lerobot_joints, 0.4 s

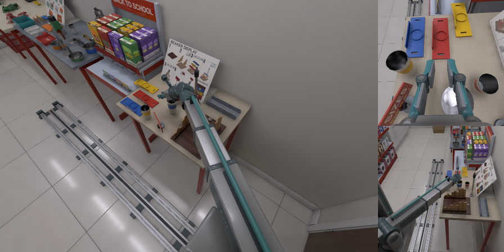R joints -56 85 141 149 40 -45 127, 466 802 952, -1 80 -60, 100 1 0, 22. Torso joints 658. Base. Camera 11 216 1638, 45 37 -81, 64 -77 0
{"j1.pos": -56.1, "j2.pos": 85.4, "j3.pos": 140.8, "j4.pos": 149.3, "j5.pos": 39.6, "j6.pos": -45.1, "j7.pos": 127.2, "grip.pos": 23, "t1.pos": 658.1, "forward.pos": 0.0, "left.pos": 0.0, "turn_left.pos": 0.0}

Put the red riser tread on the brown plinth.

{"j1.pos": -61.1, "j2.pos": 83.3, "j3.pos": 182.2, "j4.pos": 190.5, "j5.pos": 36.9, "j6.pos": -40.3, "j7.pos": 131.9, "grip.pos": 23, "t1.pos": 658.1, "forward.pos": 0.0, "left.pos": 0.1, "turn_left.pos": 0.0}
